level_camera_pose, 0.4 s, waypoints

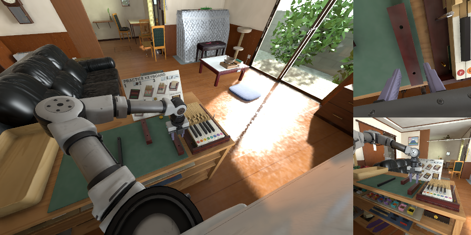R 4 559 389, 0 100 0, 94 0 34, 45. Base. Camera 661, 0 72 69, 100 0 0
R501640347500600500594500534045 B500500500

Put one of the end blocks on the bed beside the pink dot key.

R500651347500600500593500535045
